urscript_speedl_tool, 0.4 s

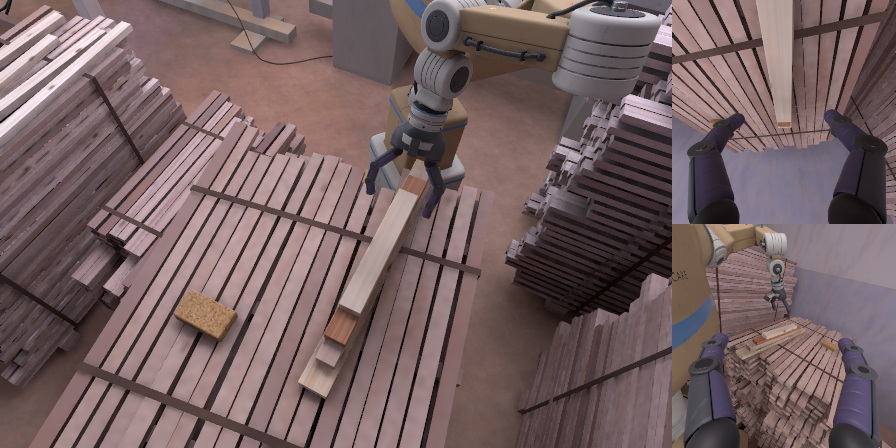R -1 532 971, 23 7 -97, -95 -18 -24, 126, tips 0 -74 146, 0 74 147. L 116 666 459, -20 90 -39, 89 1 -46, 95, tips 0 56 146, 0 -55 147. Camera 1874, 0 85 52, 100 0 0

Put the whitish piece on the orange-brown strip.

speedl(in_tool([0.000, 0.001, 0.001, 0.00, 0.00, 0.00]), a=5) # right
rq_move(0) # right
set_thumb([0.000, 0.000, 0.000]) # right
set_index([0.000, 0.000, 0.000]) # right
speedl(in_tool([-0.006, 0.003, -0.016, 0.00, 0.00, 0.00]), a=5) # left
rq_move(62) # left
set_thumb([0.000, 0.000, 0.000]) # left
set_index([0.000, 0.000, 0.000]) # left
